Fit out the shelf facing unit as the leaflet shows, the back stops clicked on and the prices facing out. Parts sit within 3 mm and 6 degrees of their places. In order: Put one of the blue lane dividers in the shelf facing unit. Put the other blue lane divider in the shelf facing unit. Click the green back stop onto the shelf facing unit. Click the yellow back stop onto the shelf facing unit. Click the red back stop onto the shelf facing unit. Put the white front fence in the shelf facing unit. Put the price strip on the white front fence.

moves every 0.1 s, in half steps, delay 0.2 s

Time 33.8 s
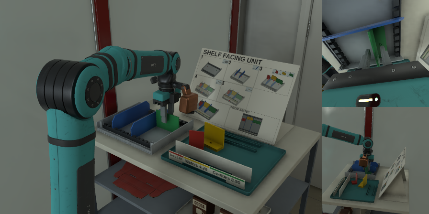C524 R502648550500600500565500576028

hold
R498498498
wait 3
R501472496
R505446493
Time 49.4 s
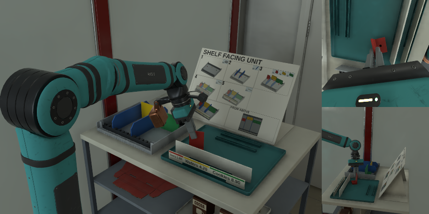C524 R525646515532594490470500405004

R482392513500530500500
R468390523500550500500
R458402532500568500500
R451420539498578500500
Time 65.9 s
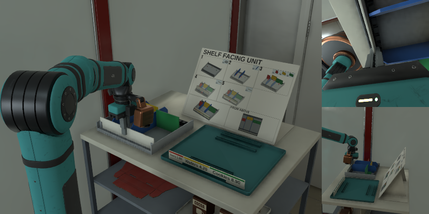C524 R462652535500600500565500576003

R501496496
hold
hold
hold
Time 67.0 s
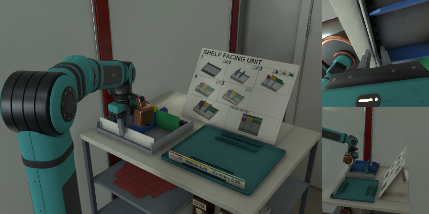C524 R462649535500600500565500576028

R512402488
R526420476
R552442454
R577456435
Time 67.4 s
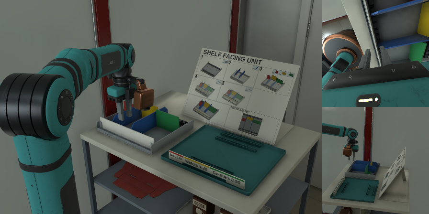C524 R465631533500600500565500576028

R596472418
R605486411
R608502408498498498500
R608510406
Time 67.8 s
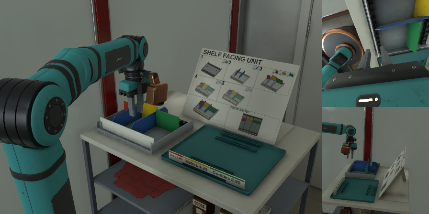C524 R479627522499600500565501576028

R608516406
R608520406
R608524408
R608528408500498498500
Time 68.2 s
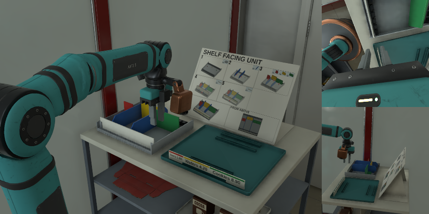C524 R497629506500600500564501577028

R606530409
R606530409
R601536413
R593538422
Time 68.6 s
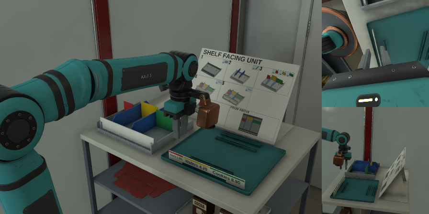C524 R515634491499600500563500578028

R568536442
R540530464
R517518482
R505508493
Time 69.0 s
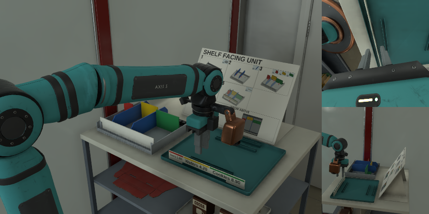C524 R528640480500600500563500577028

hold
hold
hold
hold
R498500500
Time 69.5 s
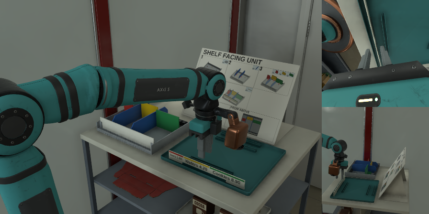C524 R529642480500600500563500577028

R498500502
hold
R498498500
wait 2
R498518500
R498538500
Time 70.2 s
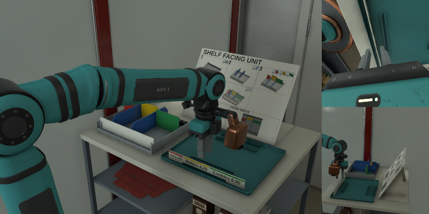C524 R529642480500600500563500577028

R498554500
R498552498
R498536498
R498520498
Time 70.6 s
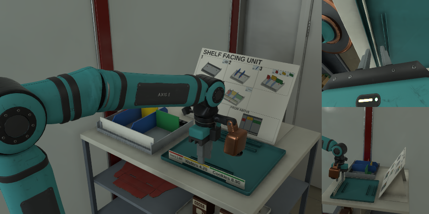C524 R529650480500600500563500577028

hold
hold
hold
R498498500500500500472
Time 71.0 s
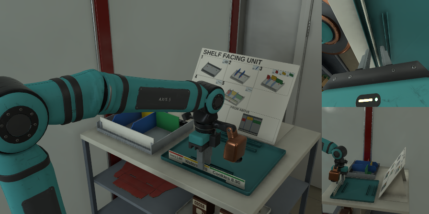C524 R529652480500600500563500577028

hold
hold
hold
hold
hold
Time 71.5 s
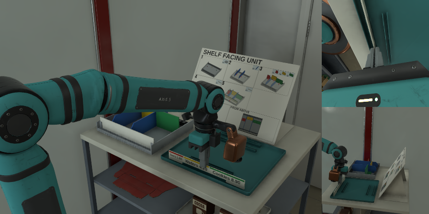C524 R529652480500600500563500577002

R498476498
R498450500
R493426503
R484416510
R463416527
R440418543502500498500
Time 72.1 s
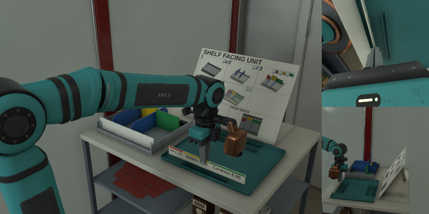C524 R528642480501600500563500577002

R416430559
R402442569505500497500
R393458576505502497500
R390468580507502497500
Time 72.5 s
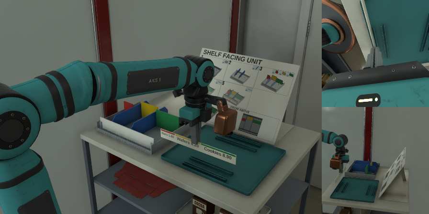C524 R516630489502600501563498577002

R388476581
R387480583506500499500
R387486583506500499500
R386492583506500499500
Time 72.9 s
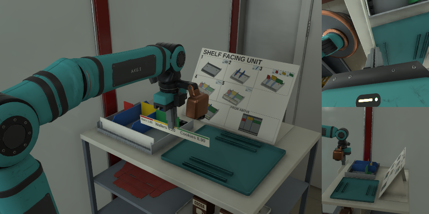C524 R500626501505600503564495577002

R386500581506500499500
R386508581506500499500
R388520581506502499500
R394532578504502499500
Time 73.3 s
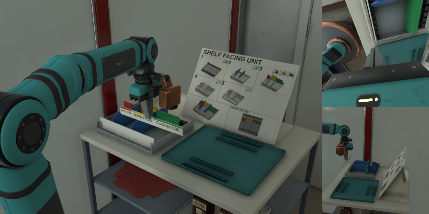C524 R479625517507600506564491576002

R408550566504500499500
R427566553504500499500
R452572533
R473566518
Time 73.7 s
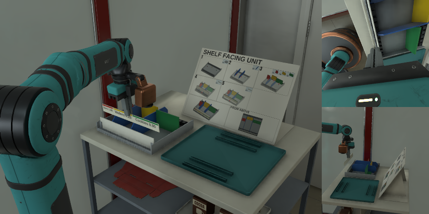C524 R464631529508599507564489576002

R489544506
hold
hold
hold
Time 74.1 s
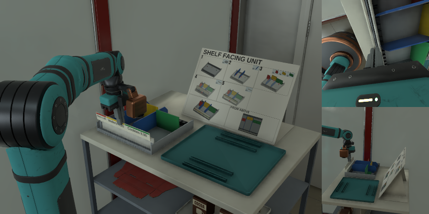C524 R459641532508599509565488575002

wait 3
R501498496
hold
hold
R500496498
hold
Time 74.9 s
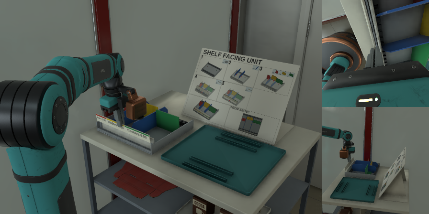C524 R459641532508599509565488575002

hold
R502516498
R502536500
R504548501
R502544500
R502534498
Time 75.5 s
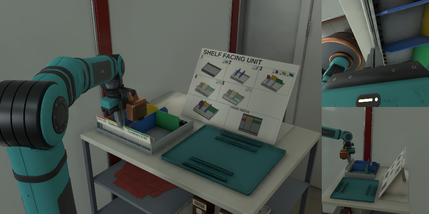C524 R459645532508599509565488575002

R500526498
R500516498
hold
hold
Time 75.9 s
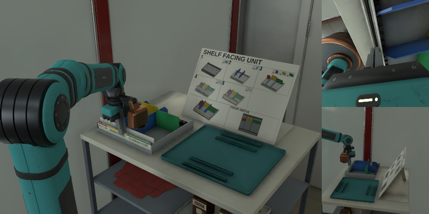C524 R460652533508599509564488575002

R500498498500500500510
R500498498500500500505
R500496498
hold
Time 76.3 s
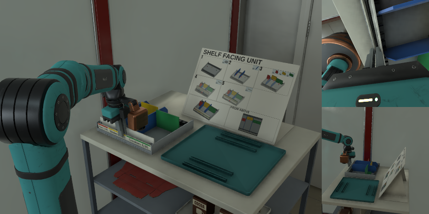C524 R460652532508599509564488575003

hold
hold
R500498498
hold
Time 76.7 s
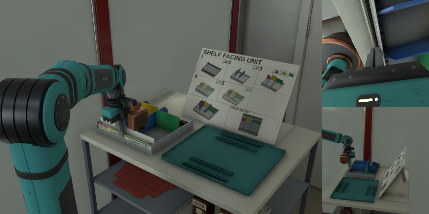C524 R460652532508599509564488575004

hold
R500494498
R502490500
R502482500
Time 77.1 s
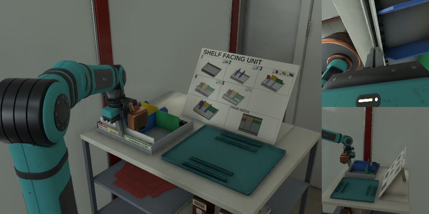C524 R460652532508599509564488575004

R500474498
R497454493
R492434489
R487410482
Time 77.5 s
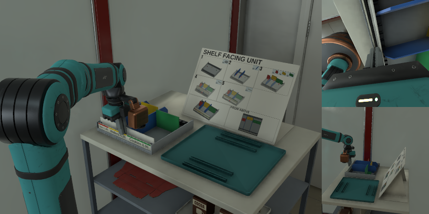C524 R460648533508599509564488575004

R480394474500500500526
R473392465
R468400460500500500540
R468420460500500500525
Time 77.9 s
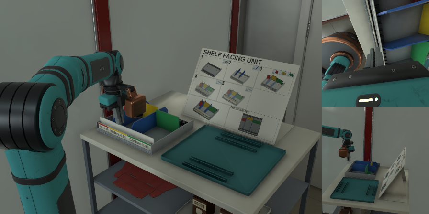C524 R458634530508599509564488575022

R473442467
R483468479
R492486489
hold
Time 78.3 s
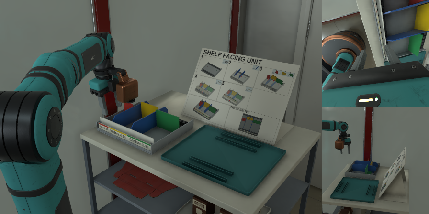C524 R452621524509599509564488575055

hold
hold
hold
hold
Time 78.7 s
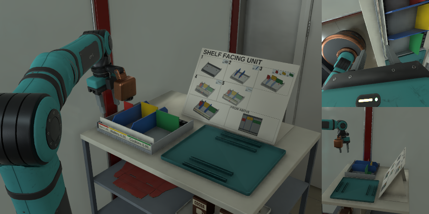C524 R452620523508599509564488575055

hold
hold
hold
hold
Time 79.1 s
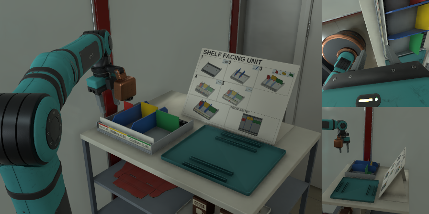C524 R452620523508599509564488575055

hold
hold
hold
hold
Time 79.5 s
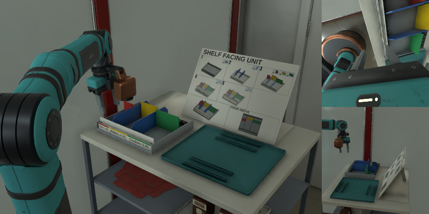C524 R452620523508599509564488575055

done
